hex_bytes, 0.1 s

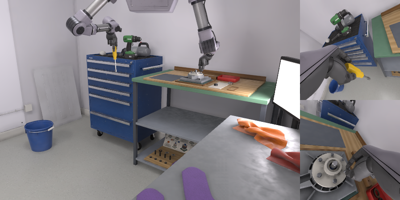R 408 297 1844, -7 100 1, -23 -3 97, 0, tips 15 38 124, 21 56 125, 5 45 65, -12 43 57, -28 39 52. L -273 156 1867, 0 100 0, -4 0 -100, 20, tips 15 -28 124, 22 -63 125, 5 -62 125, -12 -43 56, -28 -40 50. Base. Camera 1243, 0 29 96, 100 -1 0

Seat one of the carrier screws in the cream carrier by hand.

80B810802800800800FFF800800800800800800800800800800800800800800800800800800800800800F13800800800800800800800800800800800800800800800800800800
